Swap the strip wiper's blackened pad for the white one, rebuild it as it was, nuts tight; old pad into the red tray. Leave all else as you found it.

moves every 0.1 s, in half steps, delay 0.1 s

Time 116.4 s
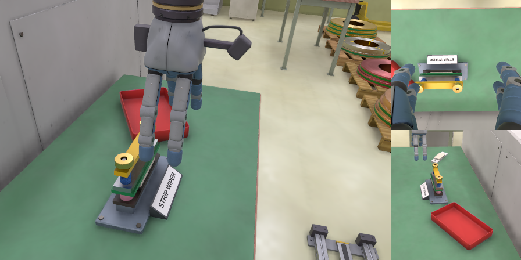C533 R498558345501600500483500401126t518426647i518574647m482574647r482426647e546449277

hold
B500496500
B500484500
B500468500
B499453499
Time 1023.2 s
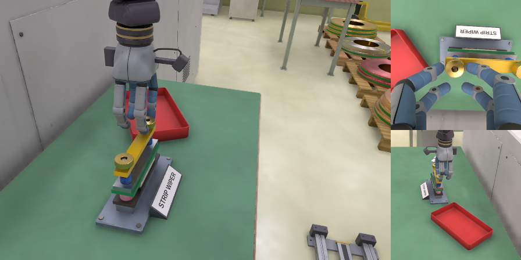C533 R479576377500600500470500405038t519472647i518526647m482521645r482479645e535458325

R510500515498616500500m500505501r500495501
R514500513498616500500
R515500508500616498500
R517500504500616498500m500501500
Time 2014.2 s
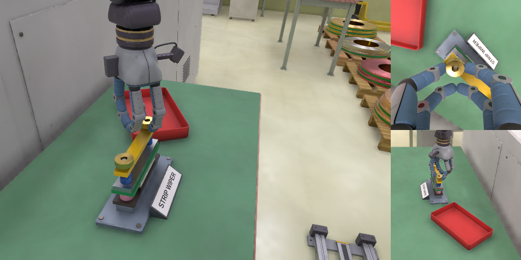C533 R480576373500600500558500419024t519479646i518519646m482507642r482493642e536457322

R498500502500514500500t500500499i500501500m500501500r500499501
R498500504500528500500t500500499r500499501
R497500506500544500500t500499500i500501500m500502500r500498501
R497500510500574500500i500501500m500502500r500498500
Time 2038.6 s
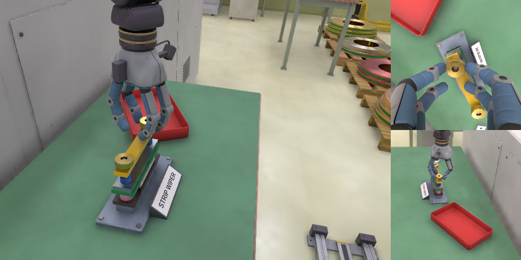C533 R481576372500600500583500445027t519478647i518521647m482520646r482479646e537456322

Rt500506497i500490496m500492497r500507497
Rt500511496i500484494m500487495r500512495
Rt500512496i500483494m500487495r500513495
R500500500500498500500t500512496i500482494m500490497r500510497
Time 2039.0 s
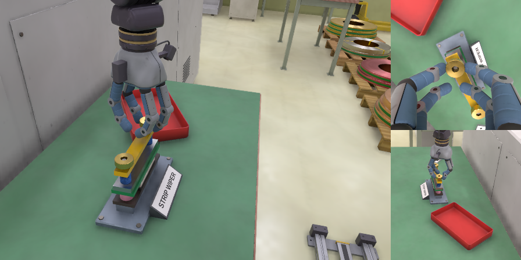C533 R481576372500600500583500445024t519479646i518520646m482509642r482490642e537456322

R500500500500490500500
R502500498500478500500m500498500
R506498497500460500500
R510498497500440500500
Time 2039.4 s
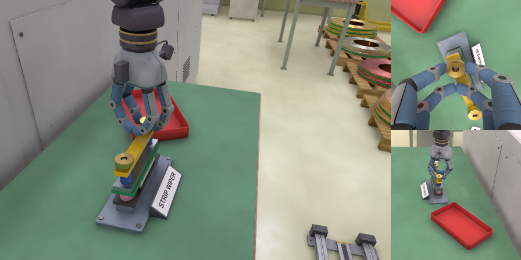C533 R481576372500600500591500458024t519480646i518520646m482506642r482493642e537456321

R514500498502414500500
R516500498502394500500i500484495m500499500r500501500
R516500502502382500500t499511497
R516500502500380500500t498510497i500485495m500500499r500500501
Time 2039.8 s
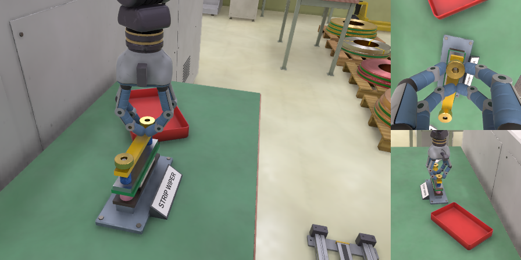C533 R484576371500600500597500524024t520480646i518520647m482507642r482492642e539455321

R515498508500380500500m500501500
R513500511500382500500t499508497i501487495m500502500r500498500
R510500515500382502500t500506498i501488496m500504502r500497501
R506500517500380502500t500505498i501490497m500505502r500495501
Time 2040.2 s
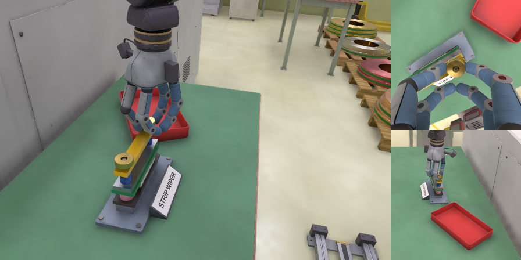C533 R487576374500600500548500588025t519480646i518521647m482508643r482491643e540455322

R504500518502380500500t499506498i501489496m500503501r500497501
R500500518502380500500t499507498i501487496m500499500r500499500
R498500516502380500500t499509497i501484494m500495498r500504498
R494500515500382500500t500511496i501482493m500493497r500506497
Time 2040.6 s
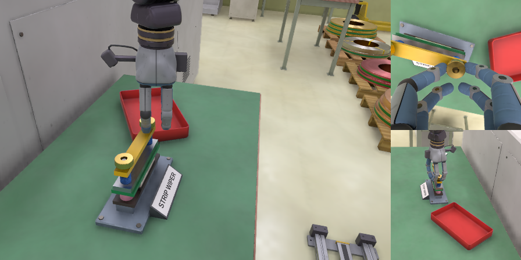C533 R487576377500600500468500595025t519480647i518520647m482510643r482489643e540456324

R489500513500382500500m500495498
R489500513500380500500i501484494m500498499r500502499
R485500510502380500500t499510497i501484495m500500501
R485498508502380500500
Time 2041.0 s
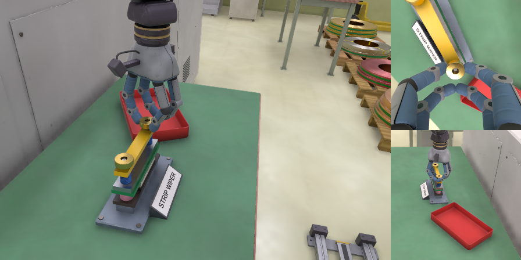C533 R485576379500600500408500540023t520480646i518520646m482506642r482492642e538457325

R485498506502380502500t498509497i501486495r500500501
R484500502500382502500t499509497i501487496m500501500r500499501
R482500498502382500500t499508497i501488496m500502500r500498501
R483500492502380500500t499507498i501489497m500504501r500497502
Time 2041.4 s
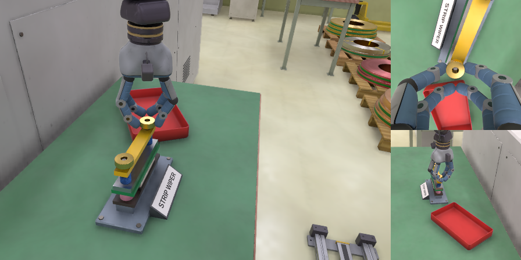C533 R482576380500600500408500460024t519480647i518520647m482508643r482491643e536458326

R485498490502380502500t499506498i501490497r500496501
R486500487500380502500t499508498i501490497r500498501
R492500483502380500500i501489496m500501500
R494500483502382500500t499510497i501488496m500498499r500502499
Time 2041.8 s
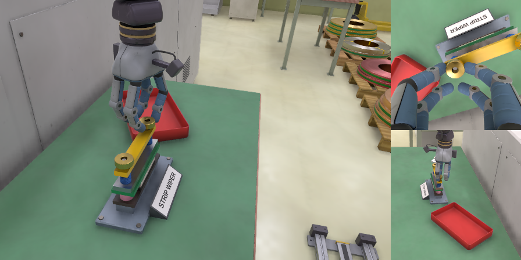C533 R479576377500600500468500405024t519479647i518520647m482511644r482488644e535458325

R500500482502382500500i501487496
R500500484500386500500i501488496
R502500486500404500500t500509497i501489496m500500501
R503500490500428500500t500508497i501489497r500499501
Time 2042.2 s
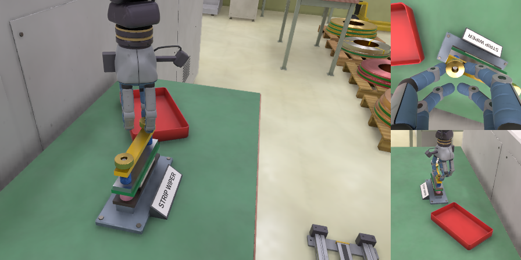C533 R479576374500600500542500409025t519479647i518520647m482509643r482490643e536457323

R501500492500460500500i501489497m500502501
R502500498500484500500i501490497r500498501
Rt499507498i501491497m500502500
Ri501491497
